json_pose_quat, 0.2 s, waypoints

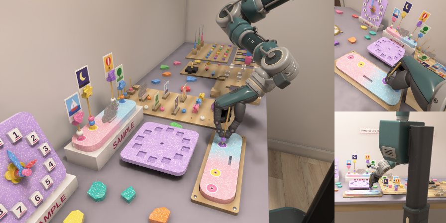R 399 -68 885, 15 22 -96, 91 -41 5, 0, tips 16 38 124, 17 53 124, 6 45 63, -10 43 56, -22 42 51. Base. Camera 669 381 1255, -20 -83 -52, -97 23 1
{"arm": {"position": [0.399, -0.068, 0.885], "rotation": [0.050, -0.832, -0.539, -0.123], "gripper": 0.000, "thumb": [0.016, 0.038, 0.124], "index": [0.017, 0.053, 0.124], "middle": [0.006, 0.045, 0.063], "ring": [-0.010, 0.043, 0.056], "little": [-0.022, 0.042, 0.051]}, "base": [0.000, 0.000, 0.000]}

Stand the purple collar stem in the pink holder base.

{"arm": {"position": [0.398, -0.067, 0.879], "thumb": [0.017, 0.046, 0.121], "index": [0.018, 0.045, 0.122]}}
